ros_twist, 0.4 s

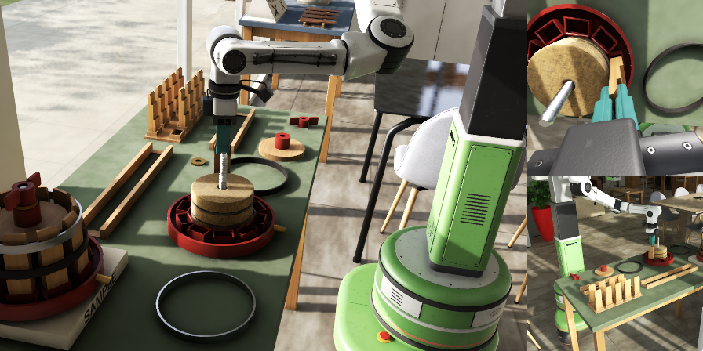R 550 407 161, 0 0 -100, 28 -96 0, 8. Base. Camera 290 1507 692, 13 -88 -47, -98 -18 7

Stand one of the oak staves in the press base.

twist: {linear: {x: -0.001, y: 0.000, z: -0.057}, angular: {x: 0.00, y: 0.00, z: 0.00}}
gripper: {position: 0.000}
cmd_vel: {linear: {x: 0.000, y: 0.000}, angular: {z: 0.000}}
